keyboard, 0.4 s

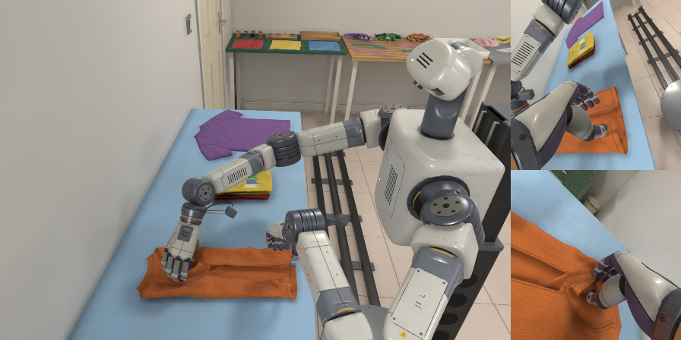R -186 786 693, -14 99 -2, -22 -5 -97, 32, tips 15 23 124, 21 70 125, 4 71 125, -13 71 122, -27 73 109. L 93 724 696, 0 100 0, 28 0 -96, 44, tips 15 -17 124, 21 -77 125, 4 -77 125, -13 -77 122, -28 -79 109. Base. Camera 816, 0 55 84, 100 -1 0

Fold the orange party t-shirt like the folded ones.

R> f2 s1 x1
